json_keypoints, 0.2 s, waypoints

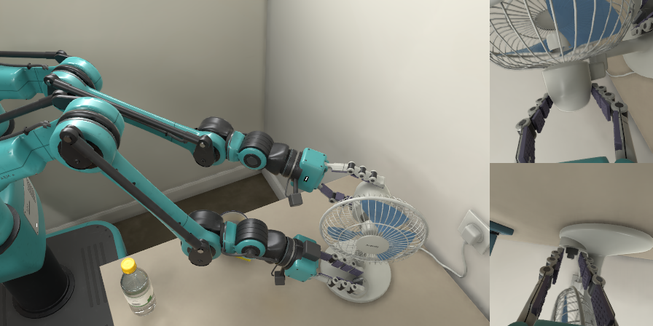R 770 -539 703, 78 -43 -45, 48 88 0, 32. L 834 -443 860, 76 -61 -23, -20 12 -97, 76. Camera 377 -906 1590, 25 64 -73, 93 -37 -1
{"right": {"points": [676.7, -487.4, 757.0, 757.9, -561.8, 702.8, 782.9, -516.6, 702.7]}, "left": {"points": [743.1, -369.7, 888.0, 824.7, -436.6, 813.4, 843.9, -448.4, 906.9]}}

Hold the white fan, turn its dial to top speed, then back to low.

{"right": {"points": [674.5, -493.0, 757.7, 758.4, -563.6, 702.4, 781.4, -517.3, 702.3]}, "left": {"points": [743.3, -370.5, 887.7, 825.7, -437.9, 817.3, 843.2, -448.7, 901.8]}}
